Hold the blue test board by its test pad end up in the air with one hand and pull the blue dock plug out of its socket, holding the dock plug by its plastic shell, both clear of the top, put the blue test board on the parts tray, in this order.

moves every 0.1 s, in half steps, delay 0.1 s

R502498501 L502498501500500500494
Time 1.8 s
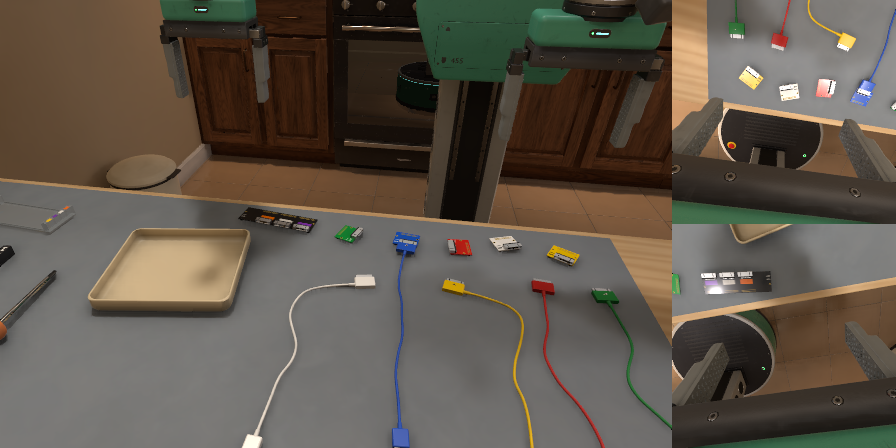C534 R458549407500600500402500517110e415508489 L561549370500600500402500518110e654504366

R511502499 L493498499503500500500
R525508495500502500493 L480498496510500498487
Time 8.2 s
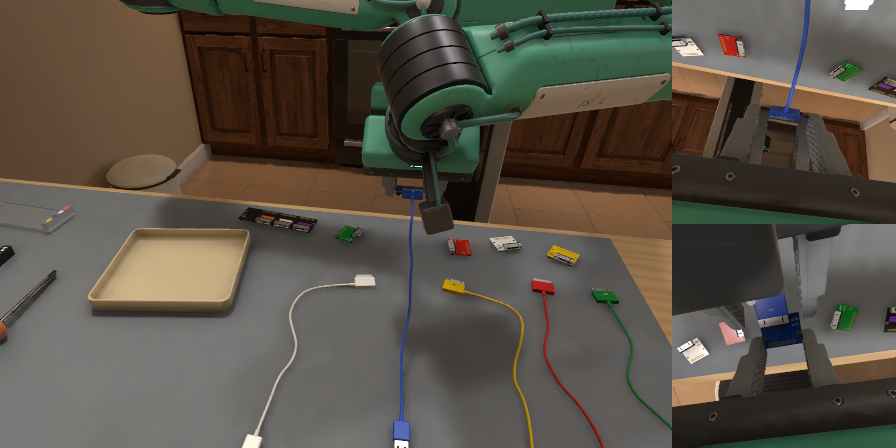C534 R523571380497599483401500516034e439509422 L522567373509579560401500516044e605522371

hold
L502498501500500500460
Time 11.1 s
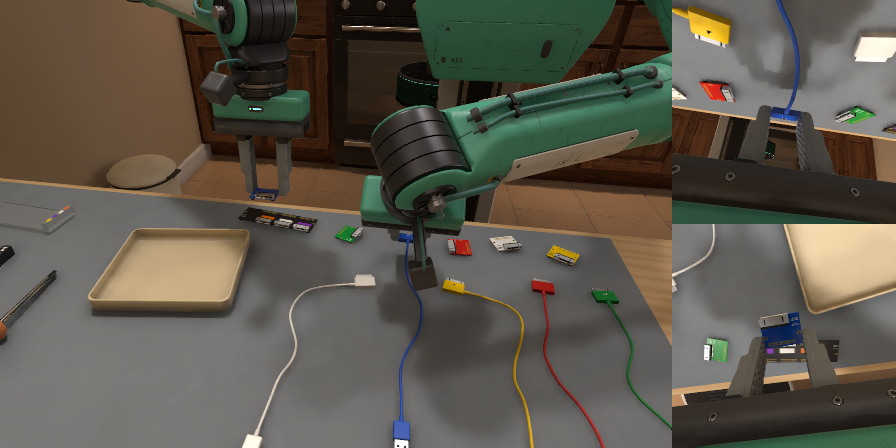C534 R470574380499600492401500515034e418510461 L523587377512580559402500520025e605531373

R405518460507500501500 L508526525500504500500
R414522460507500501500 L507520516
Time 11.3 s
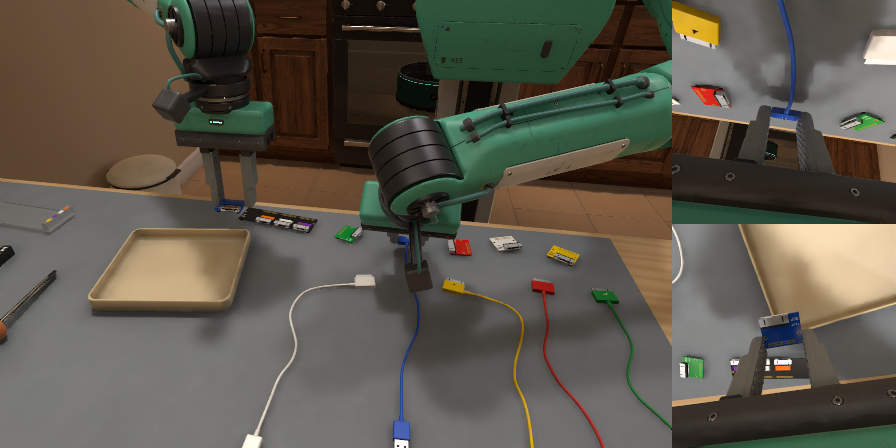C534 R462576377499600495401500515034e418510462 L523590379513580559402500521025e605532373

R432530467506500499500 L504512508
R452538476 L502508504
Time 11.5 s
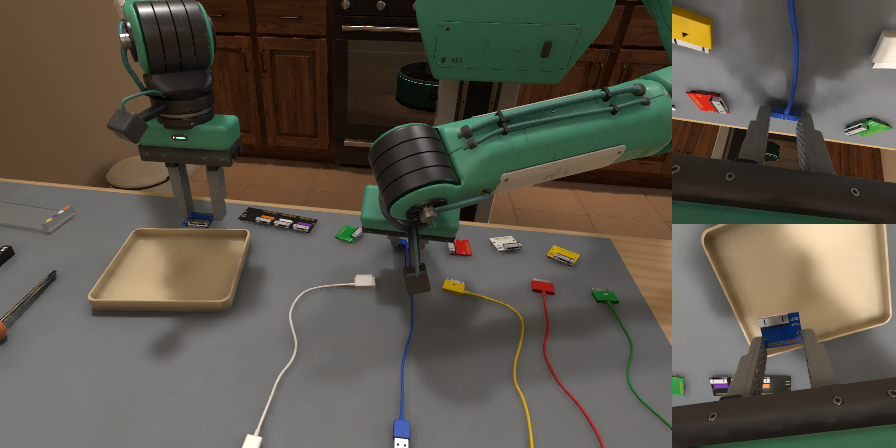C534 R453579373499600498401500515034e418511461 L524592380513580559402500522025e606534373

R473544485502500501500
R485550493 L503500503
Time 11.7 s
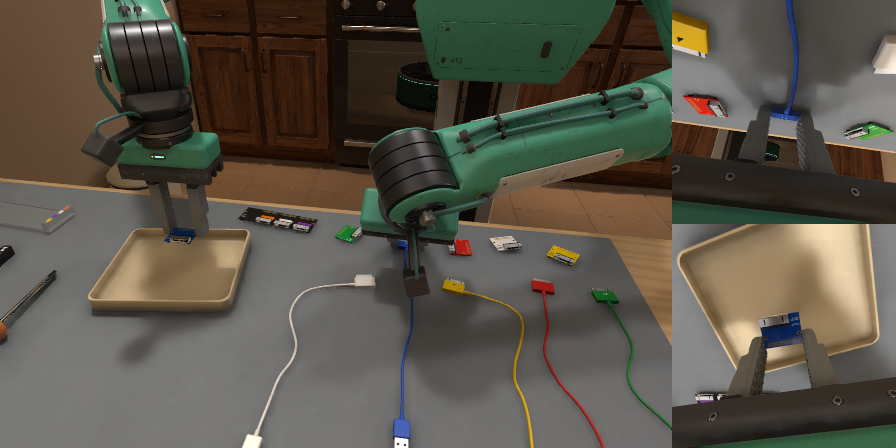C534 R448585371500600499401500515034e419513459 L524593380513580559402500521025e606535373

R495544496
R500534500
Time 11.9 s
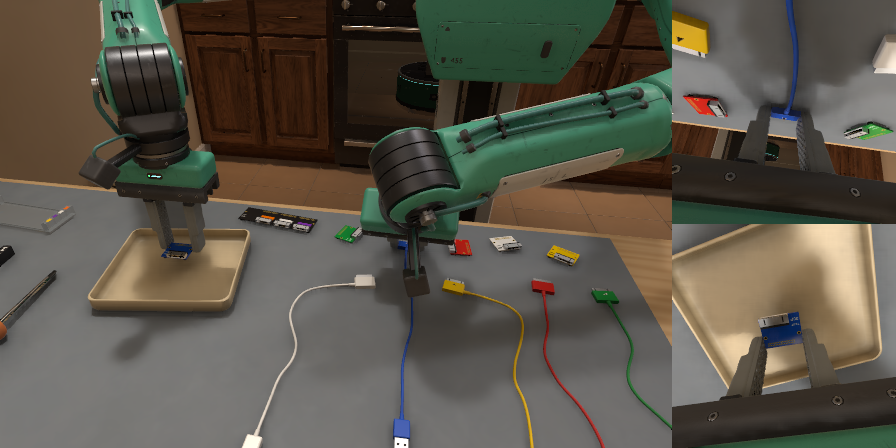C534 R447589370499600499401499515034e419514458 L524593380513580559402500521025e606535373

R502522501
R503514503
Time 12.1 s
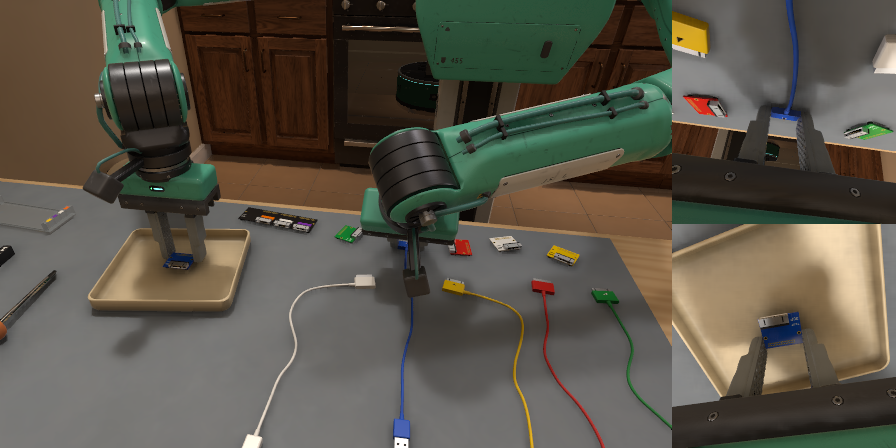C534 R447592370499600499401499515034e420515457 L524593380513580559402500521025e606535373

R503504503
hold
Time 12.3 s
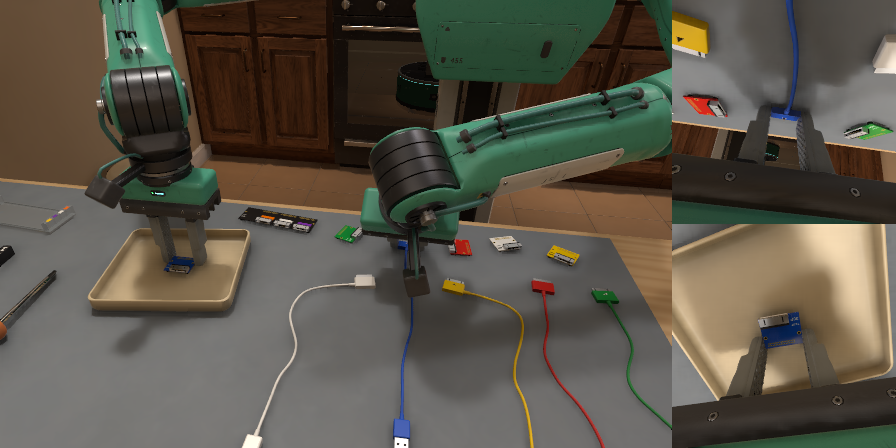C534 R447593370499600499401499515034e420516457 L524593380513580559402500521025e606535373

hold
R503500503
R503498503500500500512 L503500503498500499517
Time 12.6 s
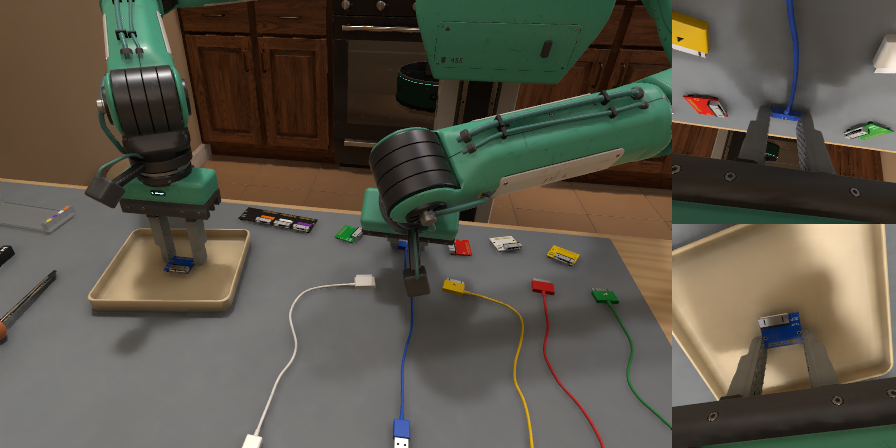C534 R447593370499600499401500515034e420516457 L524593380513580559402500521025e606535373

hold
hold
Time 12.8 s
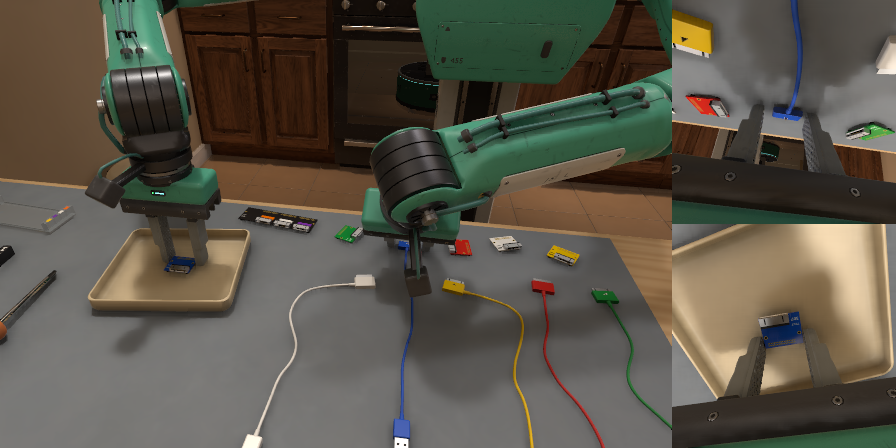C534 R448593370499600499401500515046e420516458 L524593380513580559402500521042e606534373

hold
R500494500 L499498504
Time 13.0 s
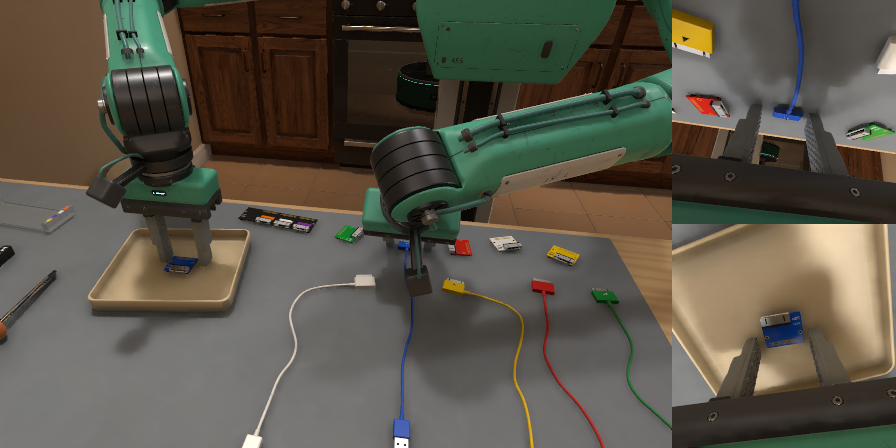C534 R448593370500600499401500515046e420516458 L524593380513580559402500521041e606534373

R502482501 L499484504
R502464501e500482497 L500466503
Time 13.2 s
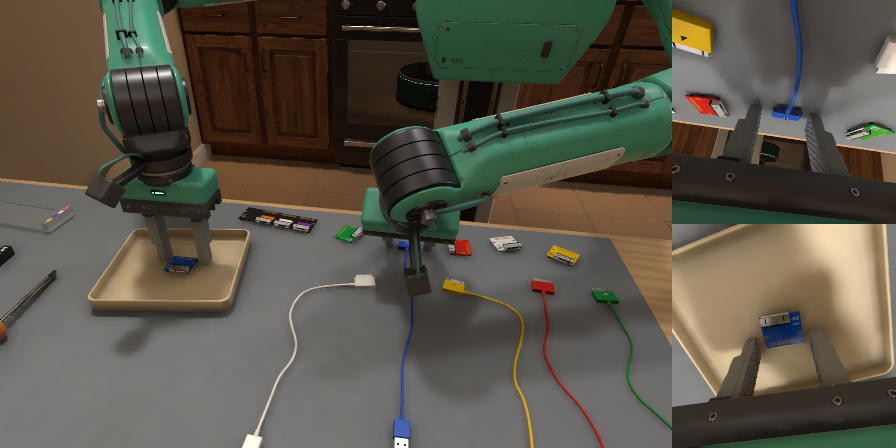C534 R447593370500600499401500515046e420516458 L524593380513580559402501521042e606534373

R502440501 L503440500
R502420501 L504422501
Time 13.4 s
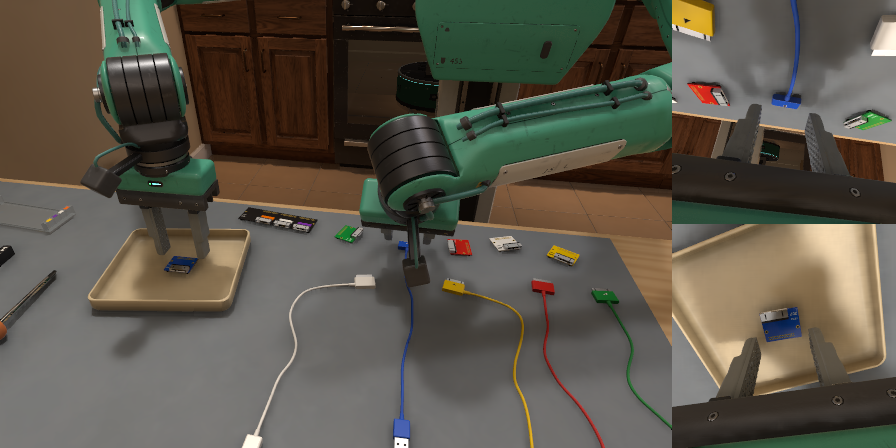C534 R447588370499600499401500515046e419514458 L524588380513580559402501522042e606533373

R503414503 L503414503e498456490
R503418503 L500418503e498454493
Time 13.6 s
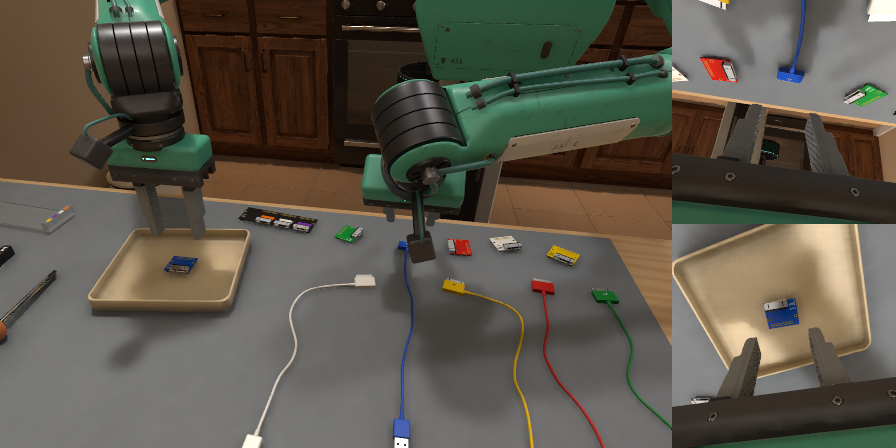C534 R447580370499600499401500515046e419512459 L524580380513580558402500521042e607530372

R502438501 L500436503
R503458500 L502458501
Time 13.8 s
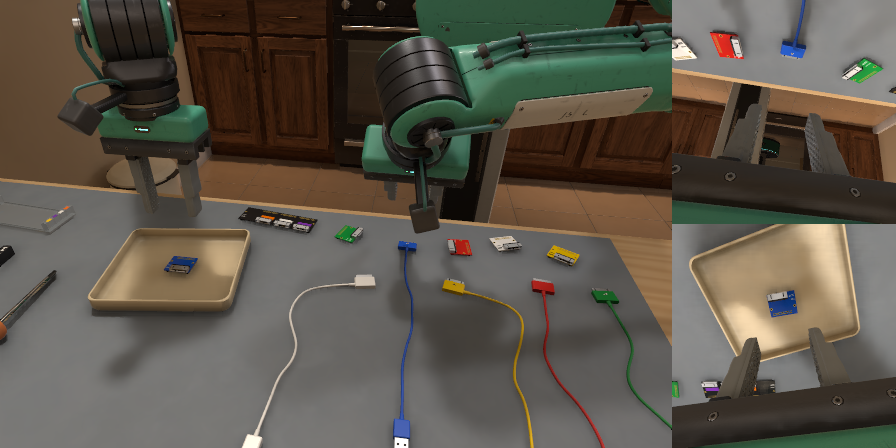C534 R447572370499600498401500515046e419510460 L524571380513580558402500521042e608524371

R503480500 L503480500
hold
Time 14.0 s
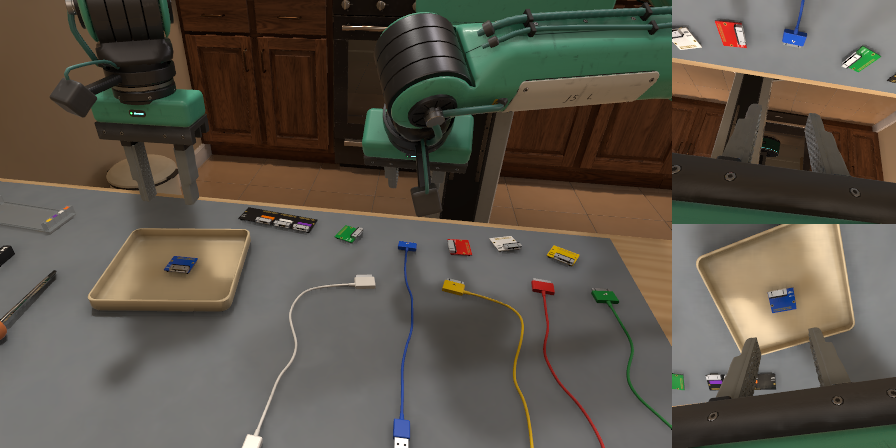C534 R448568370499600499401500515046e419509460 L524568380513580558402500521042e608522370

hold
hold
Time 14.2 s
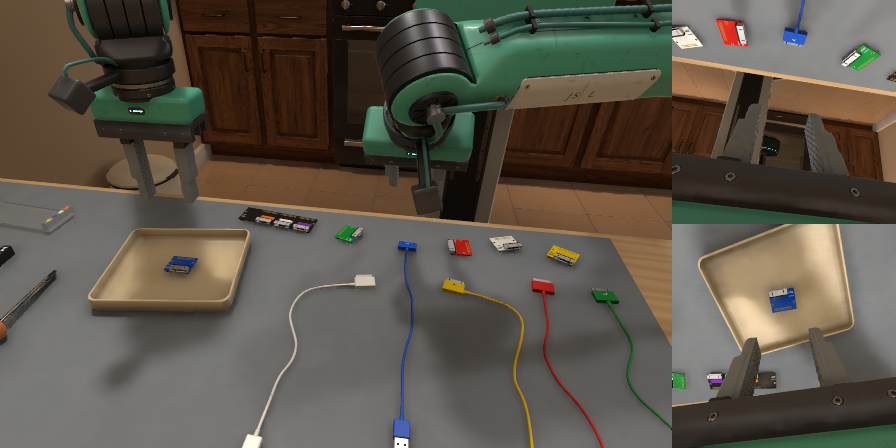C534 R447568370499600499401500515046e419508460 L524568380513580558402500521042e608522370

hold
hold
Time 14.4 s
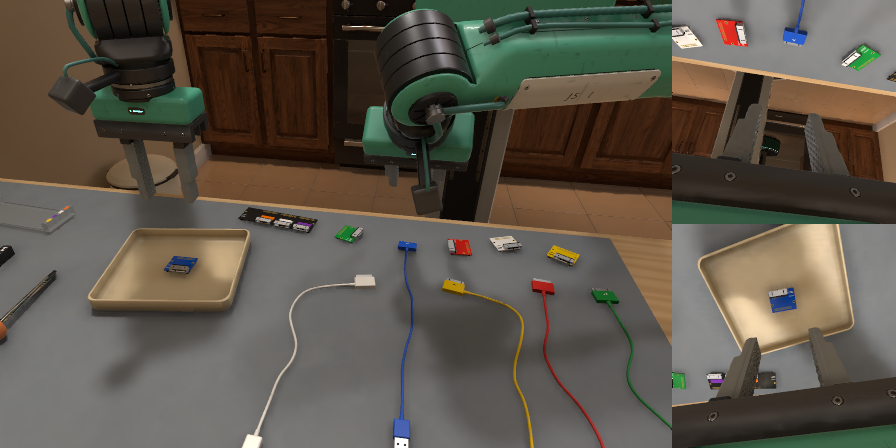C534 R447568370499600499401500515046e419508460 L524568380513580559402501521042e608522370

hold
hold
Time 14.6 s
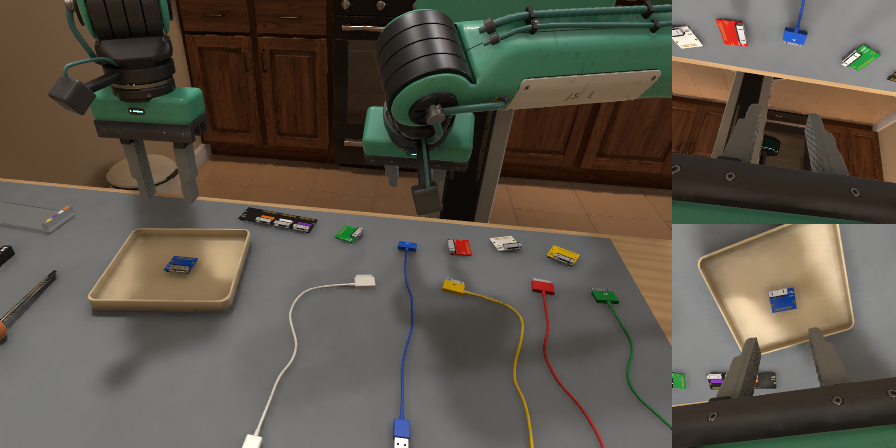C534 R448568370499600499401500515046e419508460 L524568380513580559402501521042e608522370

hold
hold
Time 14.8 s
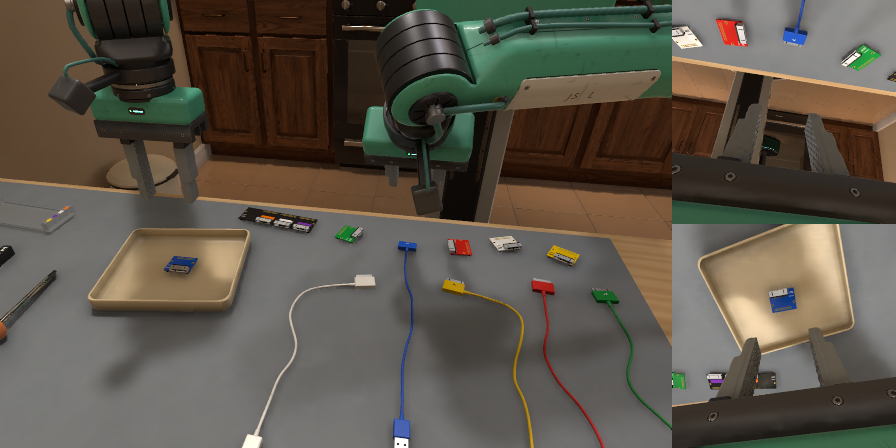C534 R448568370499600499401500515046e419508460 L524568380513580559402501521042e608522370

done
